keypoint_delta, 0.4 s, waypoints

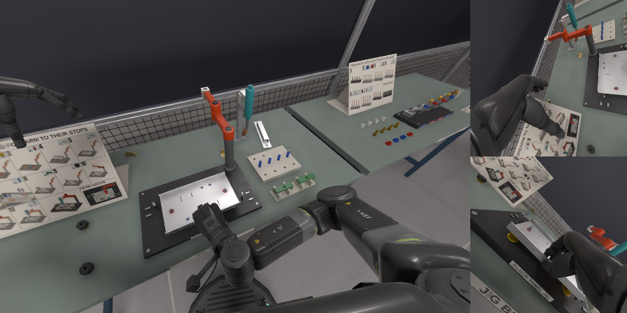R -105 553 233, -21 87 45, -57 -48 67, 0, tips 18 41 123, 22 58 127, 3 53 125, -13 52 122, -27 51 109. L -426 244 318, 0 100 0, -44 0 -90, 96, tips 15 12 123, 21 -106 124, 4 -106 125, -13 -107 122, -28 -104 102. Base. Head -9 47. Camera 615, 0 73 68, 100 0 0

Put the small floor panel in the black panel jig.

R500501500506505494494495507t498493501i500505498m500507500r500509500l500510500 L500500500500500500500500500
